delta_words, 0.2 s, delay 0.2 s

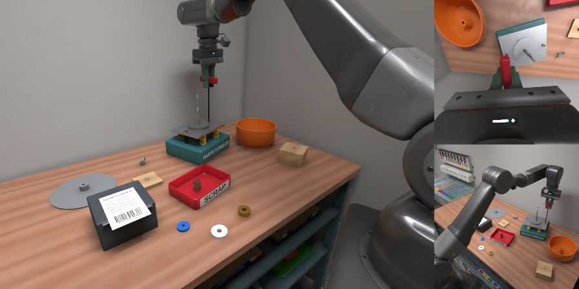R -31 155 867, 0 100 0, -68 0 -73, 16. Base. Camera 402, 0 42 91, 100 0 0

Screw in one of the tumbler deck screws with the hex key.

R up 6 ccw 28 close 16 B500500500
